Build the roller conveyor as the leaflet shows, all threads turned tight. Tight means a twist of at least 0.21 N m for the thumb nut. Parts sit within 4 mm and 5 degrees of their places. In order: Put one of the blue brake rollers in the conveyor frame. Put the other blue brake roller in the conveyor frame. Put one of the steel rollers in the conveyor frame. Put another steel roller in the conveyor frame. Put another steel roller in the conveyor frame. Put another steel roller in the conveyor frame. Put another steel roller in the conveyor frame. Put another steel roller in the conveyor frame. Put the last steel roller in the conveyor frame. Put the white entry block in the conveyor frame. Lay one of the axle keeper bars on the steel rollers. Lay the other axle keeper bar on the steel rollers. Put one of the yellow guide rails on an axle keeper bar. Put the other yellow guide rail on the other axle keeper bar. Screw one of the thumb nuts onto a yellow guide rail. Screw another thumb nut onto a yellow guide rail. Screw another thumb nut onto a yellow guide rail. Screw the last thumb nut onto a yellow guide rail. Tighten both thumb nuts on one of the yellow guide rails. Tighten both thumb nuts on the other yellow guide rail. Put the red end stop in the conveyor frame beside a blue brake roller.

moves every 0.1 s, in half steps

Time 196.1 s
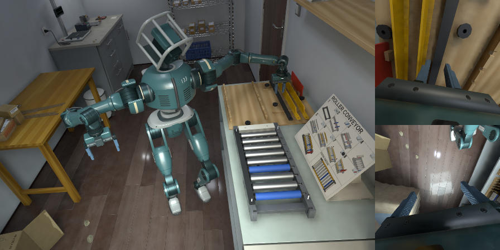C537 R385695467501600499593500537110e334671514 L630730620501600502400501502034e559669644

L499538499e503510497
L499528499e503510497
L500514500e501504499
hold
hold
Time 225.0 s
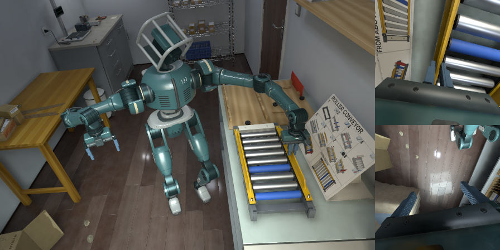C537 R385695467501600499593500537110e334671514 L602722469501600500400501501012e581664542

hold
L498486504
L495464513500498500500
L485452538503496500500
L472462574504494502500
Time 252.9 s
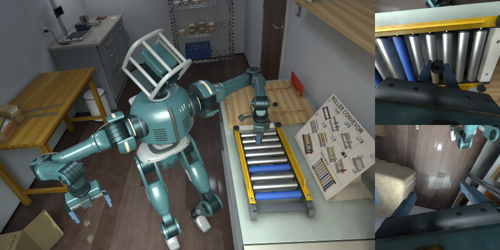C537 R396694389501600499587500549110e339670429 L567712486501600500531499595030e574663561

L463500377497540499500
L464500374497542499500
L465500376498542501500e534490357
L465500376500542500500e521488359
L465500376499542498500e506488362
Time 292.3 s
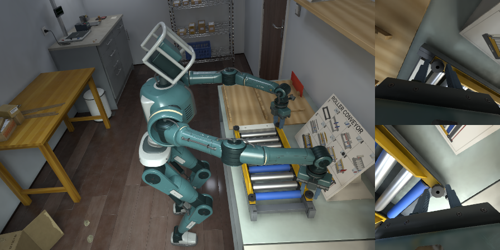C537 R602723413500600501591500459040e527659418 L602724526500600501542501409040e543665572

R500500500500386498500 L500500500500384500500
R500498500500384498500 L500500500500384500500
R500500500500384500500 L500500500500384500500
R500500500500384500500 L500500500500384500500
R500500500500384500500 L500500500502384500500
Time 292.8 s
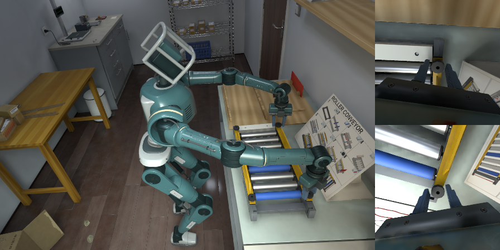C537 R601722413501600501581499558040e526660417 L602724526500600501600500491040e543665573

R500500500500392500500 L500500500502394500500
R500500500500432500500 L498500500500432500500
R500500500
R500500500500496500500 L500500500500496500500
hold
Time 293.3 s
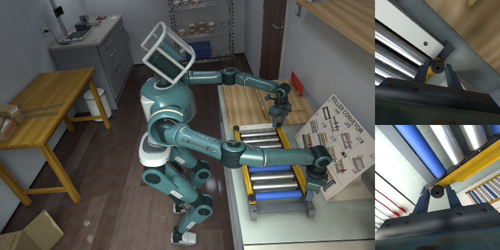C537 R601722413500600501542499591040e527661417 L602724526500600501591500541040e543665573

R500500500
hold
hold
hold
L500502500
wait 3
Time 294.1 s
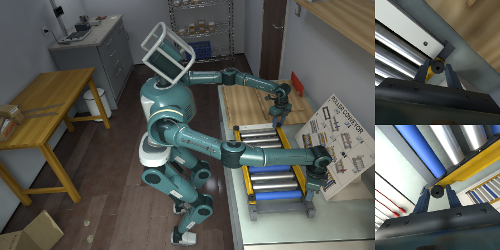C537 R601722413500600501542499591040e527661417 L602724526500600501591500541040e543665572

R500500500500516500480e502490502 L500500500500516500480
R500500500500536500500 L500500500500536500500
R500500500500568500500 L500500500500568500500
R500500500500596500500 L498500500500596500500
R500500500500612500500 L498500500500612500500
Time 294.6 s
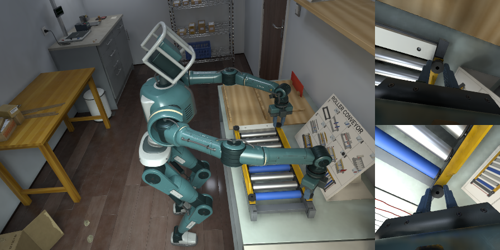C537 R602722413501600501571499570030e527660417 L602724526500600501600500507029e543665573

R500500500500614500500 L498500500500616502500
R500500500500616502500 L498500500500616502500
R498500500500616502500 L496500499500616502500
R498500500500614500500 L496500499500616502500
R498500500500614500500 L496500499500616502500
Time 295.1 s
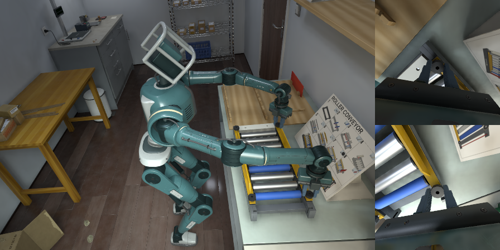C537 R602722413501600501593500465029e527659417 L602724526500600501547501412029e543665573

R498500500500616502500 L496500499500616502500
R498500500500616502500 L496500499500616502500
R498500500500616502500 L496500501500616502500
R496500501500616502500e500488502 L496500501500616502500
R496500501500614502500 L496500501500616502500
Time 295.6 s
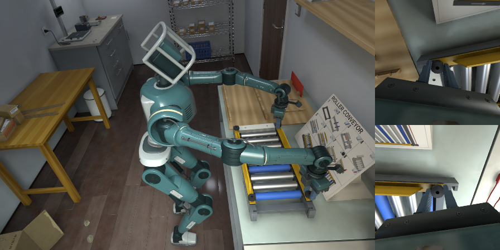C537 R602722413501600501516501401029e527658417 L602724526501600501447501415029e543665573

R496500501500616502500 L496500501500616502500
R496500501500616502500 L496500501502616502500
R496500501502614502500 L498500502502616502500
R496500501502614502500 L498498502502616502500
R498500502502616502500 L498498502500614502500
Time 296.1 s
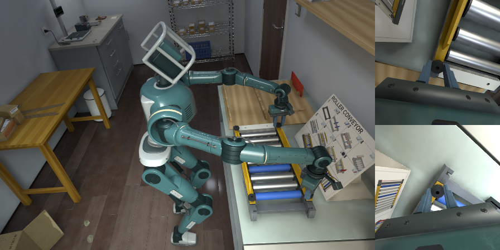C537 R602722412501600501430502429029e527657417 L602724526501600501400501493029e543665573

R497500504502616502500 L498498502500616502500
R497500504500616502500 L498498502502616502500
R497500504502614502500 L498498502502614502500
R497500504502614502500 L498498502502614502500
R497500504502614502500 L498498502502614502500
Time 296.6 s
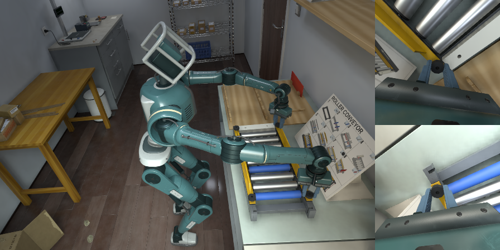C537 R602723412502600501407501536029e527657417 L602724526500600501453500588029e543665573

R498498502502616502500 L498498502502616502500
R498498502502616502500e507492507 L498498500500616502500
R500498502502608502500 L500498500500608500500
R500498502502570502500 L500498500500570500500
R500498502502528500500
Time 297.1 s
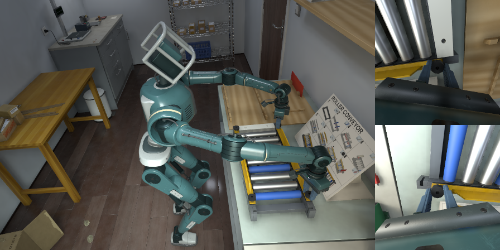C537 R602723412500600500472500596029e527655419 L602724526500600501541499591029e543666573

hold
L498498500
hold
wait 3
R500498502502484500511 L498498500500486500511
R500498502502464500500 L498498500500464500500
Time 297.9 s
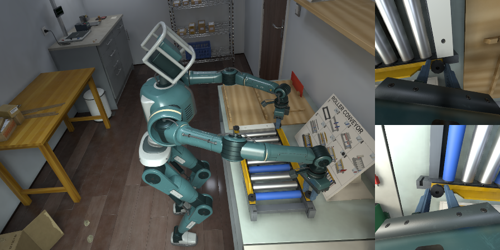C537 R602722413500600501466499594038e528655419 L602724526500600501536499593037e543665573

R498500500502432500500 L500498500500430500500
R498502498500404498500 L502500500500402500500
R500502498500388498500 L500500500500388500500
R500500500500384498500 L500500500502386500500
R500500500500384500500 L500500502502386500500
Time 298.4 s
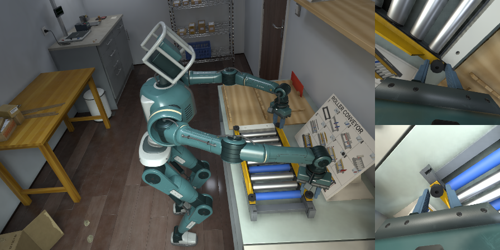C537 R601722413501600501405500531040e527656418 L602724526500600501449499586040e543665572

R500500500500384500500 L500500500500384500500
R500500500500384500500 L500500500500384498500
R500500500500384498500 L500500500500384498500
R500500498500384498500 L500500500500384500500
R500500498500386500500e500500502 L500500500500384500500
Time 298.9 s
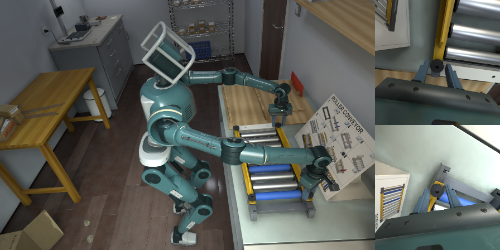C537 R601722412501600501425501433040e527658417 L602724526500600501400500499040e543665573

R500500500500386500500 L500500500500386500500
R502500502500384498500 L500500500500384500500
R500500500500384498500 L500500500500386500500
R500500500500386500500 L500500500502386500500
R500500500500386500500 L500500500502386500500
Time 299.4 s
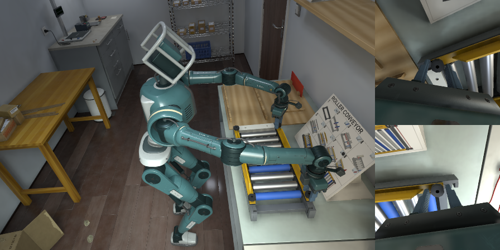C537 R601722413501600501520501402040e527659417 L602724526499600501451501413040e543665572

R500500502502384500500 L500500500500384498500
R500500500500384500500 L500500500500384498500
R500500500500384498500 L500500500500384500500
R500500500500386498500e500496498 L500500500500386500500
R500500498500386500500 L500500500502386500500
